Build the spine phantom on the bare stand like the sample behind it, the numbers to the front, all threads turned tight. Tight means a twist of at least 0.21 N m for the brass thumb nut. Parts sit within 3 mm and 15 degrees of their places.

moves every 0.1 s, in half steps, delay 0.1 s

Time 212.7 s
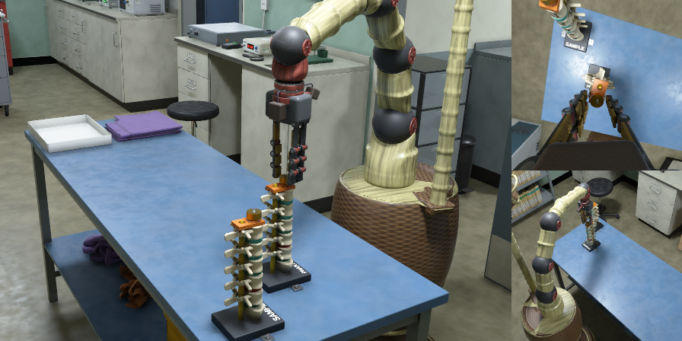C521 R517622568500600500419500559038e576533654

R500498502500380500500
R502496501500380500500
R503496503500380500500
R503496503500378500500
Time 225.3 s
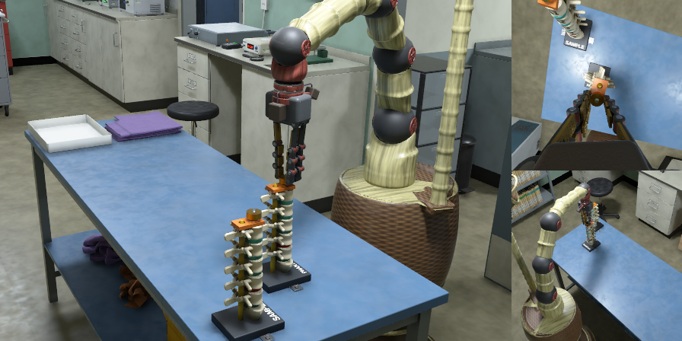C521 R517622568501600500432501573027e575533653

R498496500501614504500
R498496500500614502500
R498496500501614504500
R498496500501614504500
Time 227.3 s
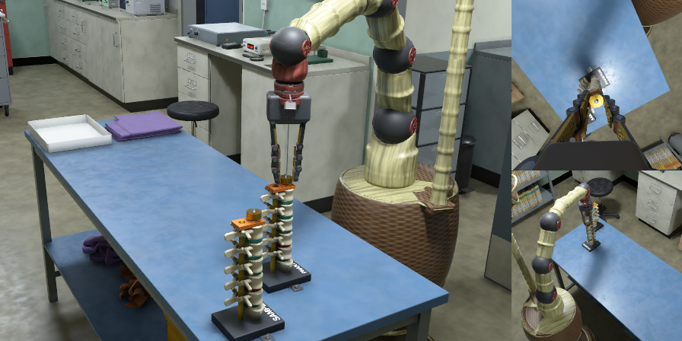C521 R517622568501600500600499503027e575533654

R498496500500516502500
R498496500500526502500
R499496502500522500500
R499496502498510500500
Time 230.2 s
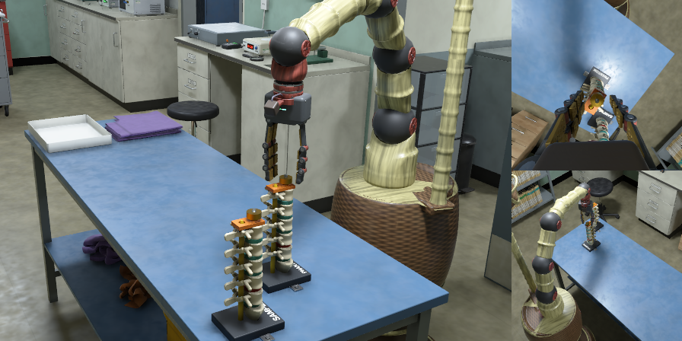C521 R517622568500600500591500458054e575533654

R505448505
R525424517
R544416528
R548438529
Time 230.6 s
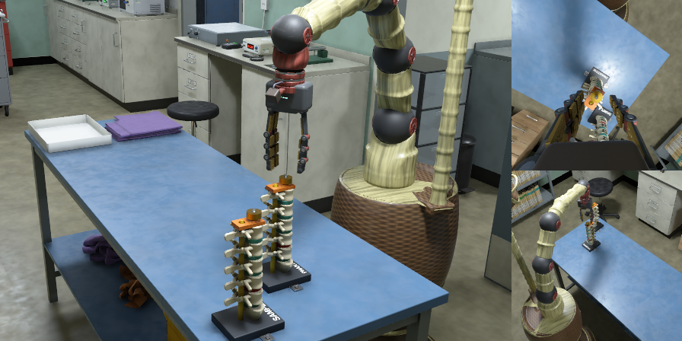C521 R518614568500600500591500458054e577531656

R537468524
R529492518
R524492515
R527488516
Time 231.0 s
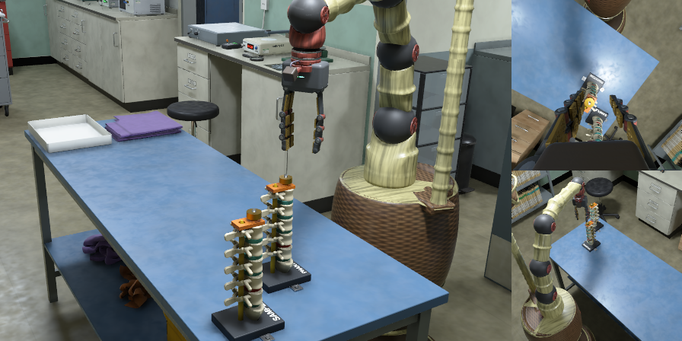C521 R526606573500600500591500458054e583527662

R528486520
R528488522500498498500
R530490521
R523494517
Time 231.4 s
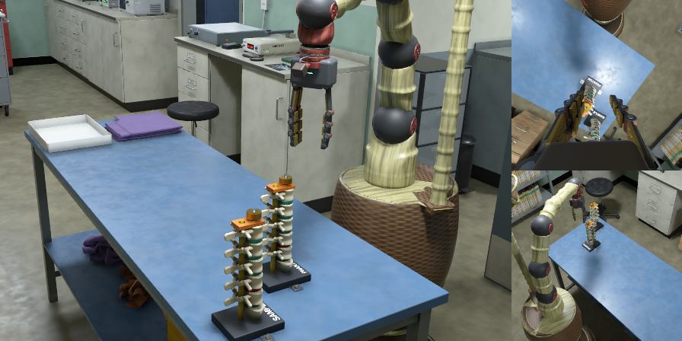C521 R531604576500600499591499458054e586525666

hold
hold
hold
hold
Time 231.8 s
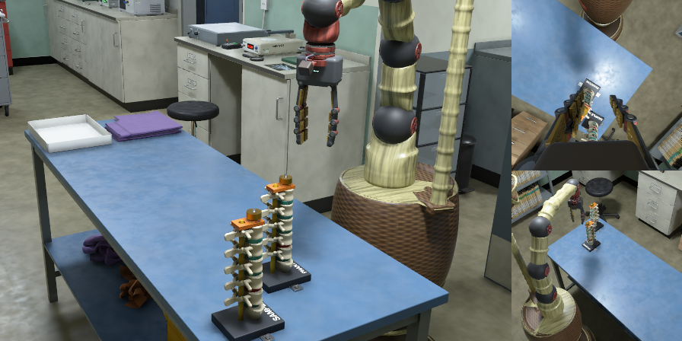C521 R534604578501600500591499459054e588525668

hold
hold
hold
R501496504
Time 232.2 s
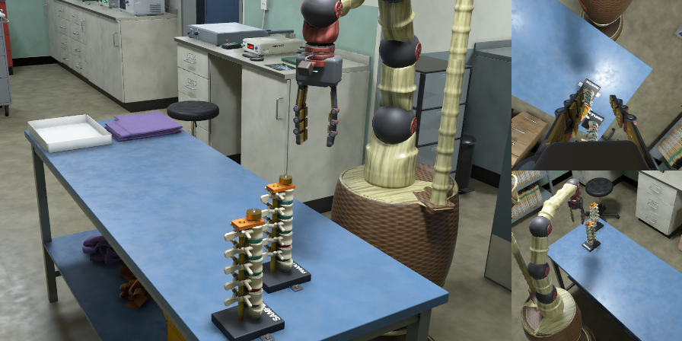C521 R534604578501600500591499459054e588525668

hold
hold
R503496503
hold
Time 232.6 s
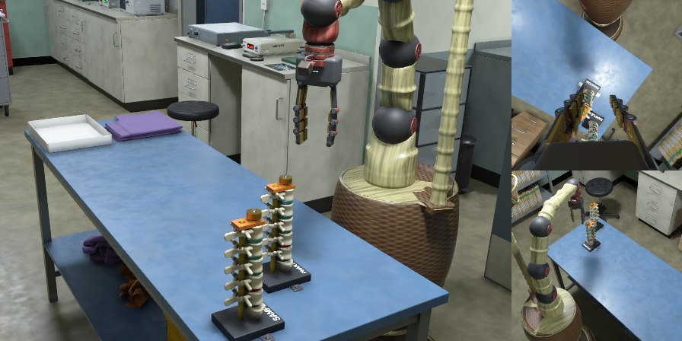C521 R534604578501600500591499459054e588525668

hold
hold
hold
hold
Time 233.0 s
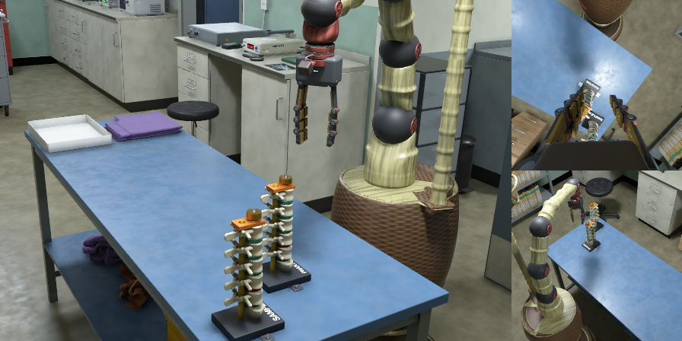C521 R534604578501600500591499459054e588525668

done
